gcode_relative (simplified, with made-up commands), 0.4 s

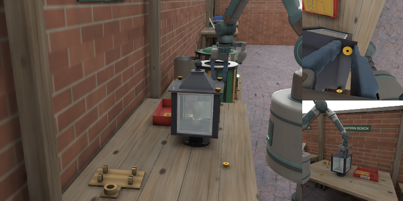R 410 -364 304, 1 0 -100, -100 -6 -1, 32. Base. Camera 169 1271 684, 34 -90 -29, -94 -35 -1

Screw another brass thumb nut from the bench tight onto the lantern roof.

G91 G1 X4.0 Y-4.5 Z-0.3 A-0.2 B0.0 C22.4 S19.4
